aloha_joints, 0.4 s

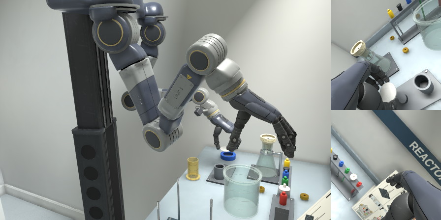R joints -2 24 36 118 7 -107 -32, 433 -325 311, 0 0 -100, 100 0 0, 96, tips 15 -12 123, 21 106 124, 4 106 125, -13 107 122, -28 104 102. L joints 9 -16 -16 107 2 -55 -11, 383 120 106, 0 0 -100, -96 27 0, 41, tips 15 -18 124, 21 -74 126, 4 -75 125, -12 -69 122, -28 -71 110. Torso joints 749. Base. Camera 337 -882 555, -19 94 -28, 98 19 -4
[0.154, -0.283, -0.286, 1.865, 0.038, -0.952, -0.193, 0.43, 0.015, -0.018, 0.124, 0.021, -0.074, 0.126, 0.004, -0.075, 0.125, -0.012, -0.069, 0.122, -0.028, -0.071, 0.110, -0.042, 0.423, 0.632, 2.058, 0.116, -1.859, -0.554, 1.00, 0.015, -0.012, 0.123, 0.021, 0.106, 0.124, 0.004, 0.106, 0.125, -0.013, 0.107, 0.122, -0.028, 0.104, 0.102, 0.749, 0.000, 0.000, 0.000]

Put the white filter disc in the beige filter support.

[0.139, 0.013, -0.339, 1.928, 0.053, -1.296, -0.072, 0.27, 0.015, -0.023, 0.123, 0.020, -0.070, 0.125, 0.004, -0.074, 0.125, -0.012, -0.070, 0.122, -0.028, -0.071, 0.109, -0.042, 0.424, 0.632, 2.056, 0.115, -1.859, -0.554, 1.00, 0.015, -0.012, 0.123, 0.021, 0.106, 0.124, 0.004, 0.106, 0.125, -0.013, 0.107, 0.122, -0.028, 0.104, 0.102, 0.749, 0.000, 0.000, 0.000]
